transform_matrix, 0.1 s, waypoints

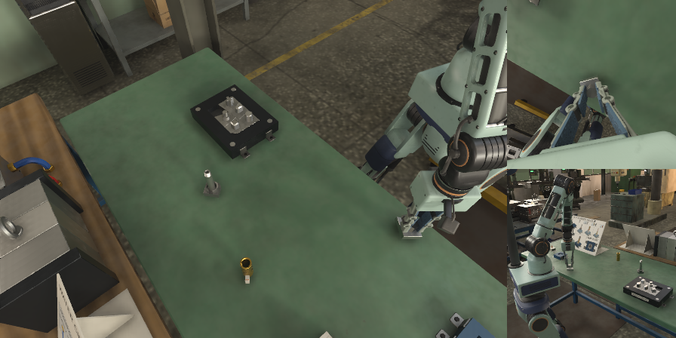R 298 224 50, 0 0 -100, 92 -39 0, 21. Base. Camera 721 389 736, -16 -55 -82, -93 35 -6
matrix: 0.390 0.921 -0.001 0.298 0.921 -0.390 -0.001 0.224 -0.002 -0.001 -1.000 0.050; gripper: 0.021
base: 0.000 0.000 0.000

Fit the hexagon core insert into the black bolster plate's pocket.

matrix: 0.383 0.924 0.010 0.301 0.924 -0.383 -0.002 0.219 0.002 0.009 -1.000 0.100; gripper: 0.012
